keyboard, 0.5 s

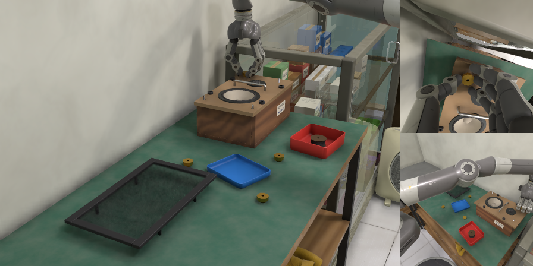R 154 534 1721, 6 100 -2, 96 -6 -26, 23, tips 0 -21 176, 30 15 177, 0 26 179, -30 15 177. Base. Camera 683, 0 41 91, 100 1 0

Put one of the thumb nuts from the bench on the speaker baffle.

> d3 w2 e42 x15
